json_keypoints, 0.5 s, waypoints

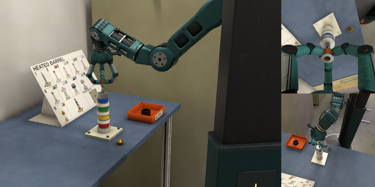R 393 423 225, 0 0 -100, -100 1 0, 20, tips 0 -19 135, 15 9 135, -16 9 136. Base. Camera -1011 436 652, 94 -11 -32, -12 -99 0
{"arm": {"points": [393.4, 423.8, 344.6, 413.0, 423.3, 224.5, 372.7, 423.7, 224.6], "thumb": [0.0, -19.3, 135.1], "index": [15.4, 8.9, 134.9], "middle": [-15.9, 9.2, 135.5]}, "base": [0.0, 0.0, 0.000]}

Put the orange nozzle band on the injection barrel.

{"arm": {"points": [393.0, 423.0, 333.5, 405.3, 422.7, 213.4, 379.9, 422.9, 213.5], "thumb": [0.0, -13.9, 132.4], "index": [9.4, 3.9, 130.9], "middle": [-7.9, 3.2, 129.5]}}
